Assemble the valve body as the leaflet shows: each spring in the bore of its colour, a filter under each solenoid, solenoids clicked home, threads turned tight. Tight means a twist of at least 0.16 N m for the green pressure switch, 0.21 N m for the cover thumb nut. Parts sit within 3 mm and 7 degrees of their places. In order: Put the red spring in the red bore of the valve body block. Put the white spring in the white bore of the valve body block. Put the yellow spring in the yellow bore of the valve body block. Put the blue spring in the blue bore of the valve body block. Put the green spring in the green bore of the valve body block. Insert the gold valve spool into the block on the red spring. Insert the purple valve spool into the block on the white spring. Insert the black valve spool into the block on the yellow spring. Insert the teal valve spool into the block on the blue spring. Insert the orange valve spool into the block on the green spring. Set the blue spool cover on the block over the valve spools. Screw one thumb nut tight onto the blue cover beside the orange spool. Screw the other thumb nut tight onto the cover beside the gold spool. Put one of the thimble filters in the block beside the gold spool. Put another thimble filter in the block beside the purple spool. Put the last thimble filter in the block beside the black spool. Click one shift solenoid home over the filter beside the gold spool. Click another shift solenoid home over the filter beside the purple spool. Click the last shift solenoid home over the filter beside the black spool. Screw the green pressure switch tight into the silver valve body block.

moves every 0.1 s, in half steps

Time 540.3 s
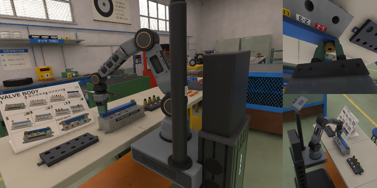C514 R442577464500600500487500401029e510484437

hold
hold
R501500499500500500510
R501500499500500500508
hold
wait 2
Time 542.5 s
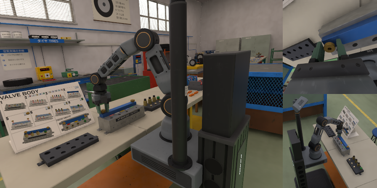C514 R442577464501600500576500565037e510484437

R500500500500390500500
R500500500500390500500
R500500500500390500500
R500500500500392500500
R500500500503392500500
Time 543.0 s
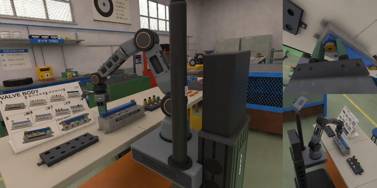C514 R442577463500600500483500598037e510484437

R500500500503390500500
R500498500500390500500
R500498500500390500500
R500500500501390499500
R500500500501392499500
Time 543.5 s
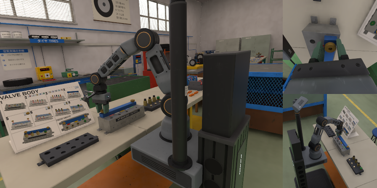C514 R442577463500600500406500534037e510484437

R500500500500392500500
R501500501500392500500
R500500500501390501500
R500500500501390501500
R500500500501398499463
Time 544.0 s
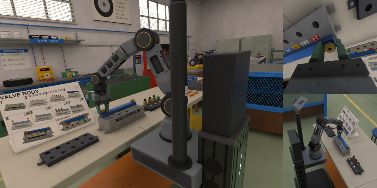C514 R442577463499600500423499437037e510484437

R500500500501436499500
hold
hold
hold
hold
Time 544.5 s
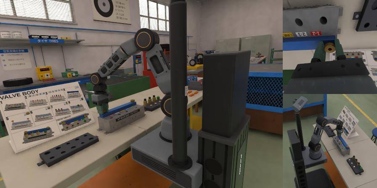C514 R442577463500600500443500418029e510484437

R500500500499508501500
R500500500499546501500
R500500500500588500500
R500500500499606501500
R500500500499608501500
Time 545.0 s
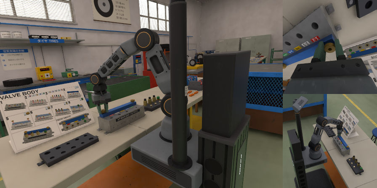C514 R442577463500600500409500459028e510484437

R500500500499610501500
R501500501499610501500
R501500501499608501500
R501500501499608501500
R501500501499610501500
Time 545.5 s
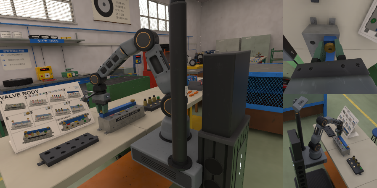C514 R442577463500600500418500558028e510484437

R503500500499610501500
R503500500499610501500
R503500500499610501500
R503500500500610500500
R504500498499610499500
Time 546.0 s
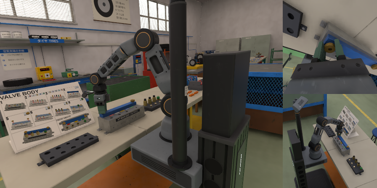C514 R442577464500600501509499600028e510484437

R504500498497610500500
R504500498499608501500
R504500498499608501500
R503500497497610500500
R503500497497610500500
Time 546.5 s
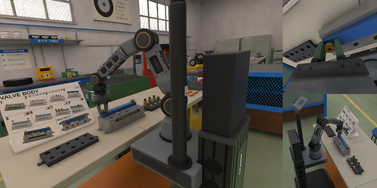C514 R442578464500600501591499542028e510484437

R503500497497610500500
R503500497499610501500
R503500497499610501500
R501500496499608501500
R500500497499608501500
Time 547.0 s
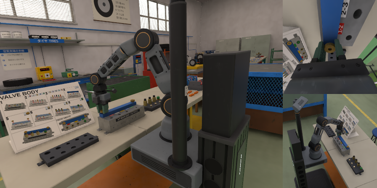C514 R442578464501600500582499443028e510484437

R500500497499610501500
R500500497499610501500
R500500497499608501500
R500500497499602501500
R499500499499564501500
